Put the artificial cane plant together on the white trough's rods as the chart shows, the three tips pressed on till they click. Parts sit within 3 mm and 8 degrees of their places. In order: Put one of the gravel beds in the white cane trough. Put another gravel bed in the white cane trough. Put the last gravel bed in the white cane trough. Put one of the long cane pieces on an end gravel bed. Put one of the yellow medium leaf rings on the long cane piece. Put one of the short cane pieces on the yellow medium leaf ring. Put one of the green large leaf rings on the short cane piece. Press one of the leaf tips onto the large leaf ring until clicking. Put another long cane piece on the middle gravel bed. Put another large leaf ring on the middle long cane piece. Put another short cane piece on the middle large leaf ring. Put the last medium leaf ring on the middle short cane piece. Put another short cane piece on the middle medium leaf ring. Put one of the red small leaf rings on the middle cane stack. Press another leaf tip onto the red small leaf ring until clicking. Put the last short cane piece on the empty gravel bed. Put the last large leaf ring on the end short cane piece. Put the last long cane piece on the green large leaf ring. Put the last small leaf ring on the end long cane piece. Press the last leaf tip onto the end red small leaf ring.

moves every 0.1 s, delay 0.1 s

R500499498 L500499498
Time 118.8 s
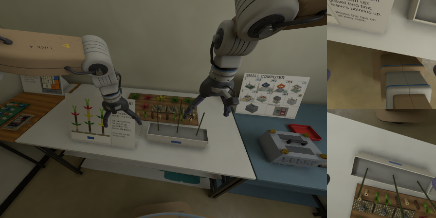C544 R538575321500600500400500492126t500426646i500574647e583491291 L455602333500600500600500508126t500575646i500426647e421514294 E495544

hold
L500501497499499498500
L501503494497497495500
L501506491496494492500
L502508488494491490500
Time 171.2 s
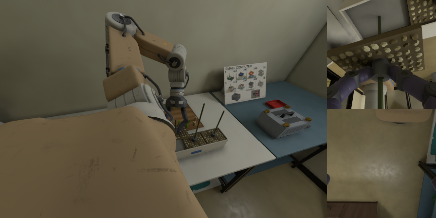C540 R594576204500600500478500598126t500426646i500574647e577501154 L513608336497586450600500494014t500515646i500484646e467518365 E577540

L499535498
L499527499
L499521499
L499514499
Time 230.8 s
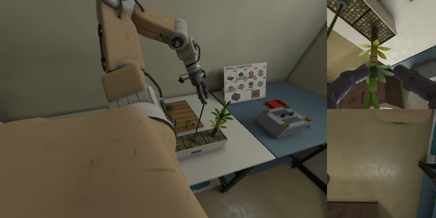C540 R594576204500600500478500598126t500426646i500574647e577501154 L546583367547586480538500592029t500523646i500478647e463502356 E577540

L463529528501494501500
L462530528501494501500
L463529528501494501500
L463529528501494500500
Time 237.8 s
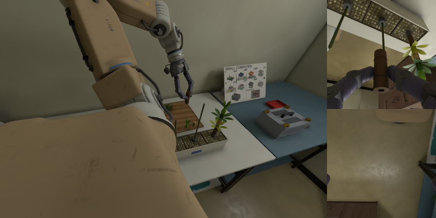C540 R594576204500600500478500598126t500426646i500574647e578501154 L532563354532587463577500564011t500513646i500486646e459490344 E577540

L526478473499511499500e517504513
L518492475e511505509
L512501481e507505508
L506503489e504504506
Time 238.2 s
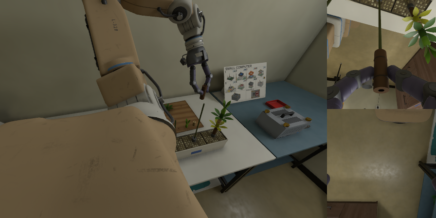C540 R594576204500600500478500598126t500426646i500574647e577501154 L540558345528587459582500557011t500513646i500486646e464491347 E577540

Le502502503
L499499498
hold
hold
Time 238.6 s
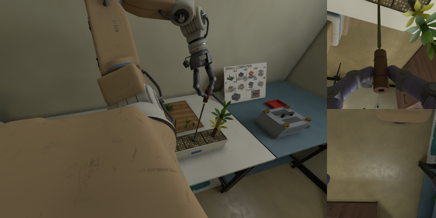C540 R594576204500600500478500598126t500426646i500574647e577501154 L541559344529587459582500557011t500513646i500486646e464491348 E577540

L499499498
L498500498
L498502498
L498504499
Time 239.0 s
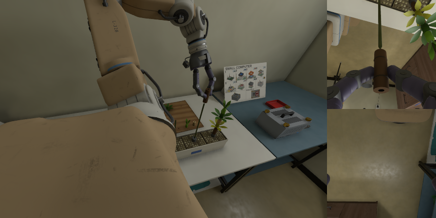C540 R594576204500600500478500598126t500426646i500574647e577501154 L540560343529586459582500557011t500513646i500486646e463492348 E577540

L499506499
L499508499
L499512498
L499516498
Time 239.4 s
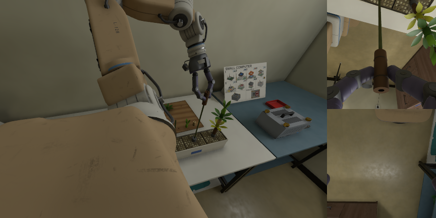C540 R594576204500600500478500598126t500426646i500574647e577501154 L540564343529586459582500557011t500513646i500486646e464493350 E577540

L499523499
L499530499
L499537498
L499543498
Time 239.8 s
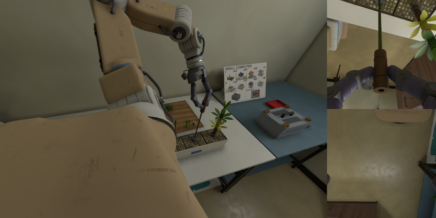C540 R594576204500600500478500598126t500426646i500574647e577501154 L541577343529586458582500557011t500513646i500486646e465498355 E577540

L499545499
L499547499501500500500
L498548499
L498546499
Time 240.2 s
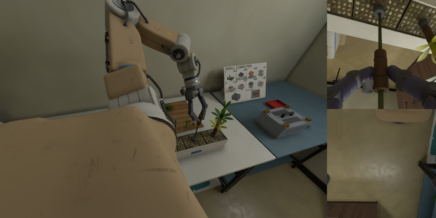C540 R594576204500600500478500598126t500426646i500574647e577501154 L540599343528586458583500556011t500513646i500486646e470508362 E577540

L499544498
L499538499
L499531499
L499523499
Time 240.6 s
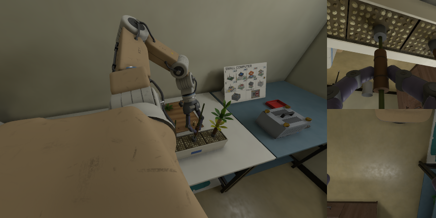C540 R594576204500600500478500598126t500426646i500574647e577501153 L540613343528586458583500556011t500513646i500486646e474519367 E577540

L499516499
L499509498
L499503499
hold
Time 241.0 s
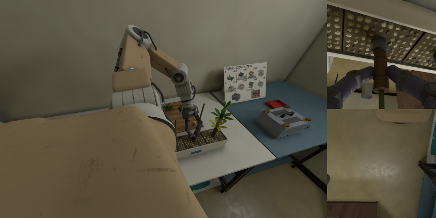C540 R594576204500600500478500598126t500426646i500574647e577501153 L540619343528587459583500556011t500513646i500486646e475523368 E577540

hold
Lt500489495i500516494
Lt500496498i500506498
Lt500501500i500499500
Lt500503500i500497500
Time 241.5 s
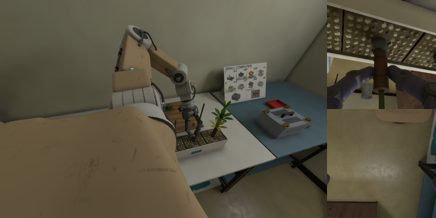C540 R594576204500600500478500598126t500426646i500574647e577501154 L540619343528587459583500556013t500514646i500485646e475523368 E577540

Lt500503500i500497500
hold
Lt500502500
Lt500502500i500499500
L498497500t500505500i500496500
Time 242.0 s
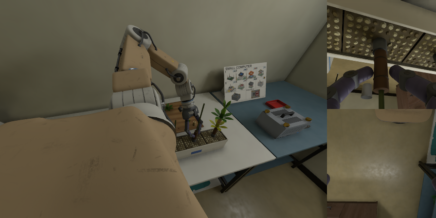C540 R594576204500600500478500598126t500426646i500574647e577501154 L540619343528587459583500556021t500519646i500482646e475523368 E577540

L494492505
L489485512500499500500
L483478522500496500500
L477476531500491500500
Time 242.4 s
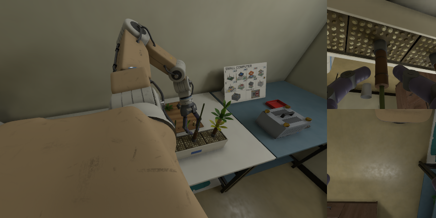C540 R594576204500600500478500598126t500426646i500574647e577501153 L537614349529587460581500558028t500523646i500478646e472516366 E577540

L473484539500484500500
L471494545500477500500
L472504548500474500500
L474508550500473500500t500499500i500501500
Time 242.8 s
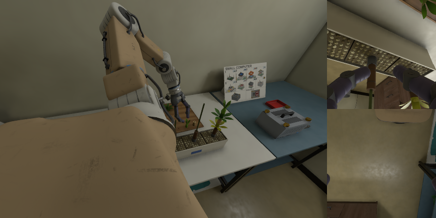C540 R594576204500600500478500598126t500426646i500574647e577501154 L526611368540586470561500580028t500523646i500478646e464510361 E577540

L475510549500474500500i500500501
L475510550501473500500
L475510549501473500500
L475509548501473501500t500501500
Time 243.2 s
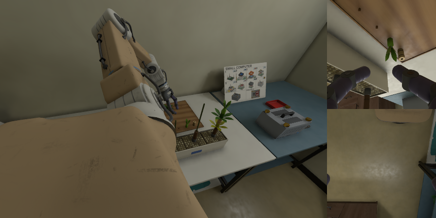C540 R594576204500600500478500598126t500426646i500574647e578501153 L517615389548586486527500596027t500522646i500478647e459515361 E577540

L475510549500473501500
L475510550501473500500
L476510549501473500500
L477510548501473500500
